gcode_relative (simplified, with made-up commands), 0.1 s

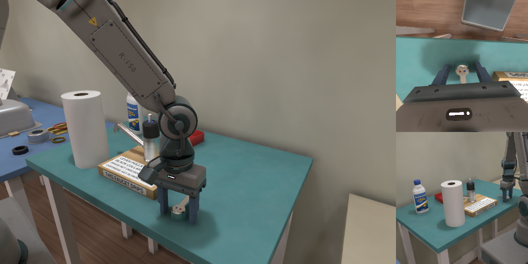R 393 -179 15, 0 1 -100, -28 96 1, 63. Camera 100 -495 385, 69 61 -38, 67 -75 1

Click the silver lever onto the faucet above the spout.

G91 G1 X0.0 Y0.0 Z0.0 A0.0 B0.0 C0.0 S22.6
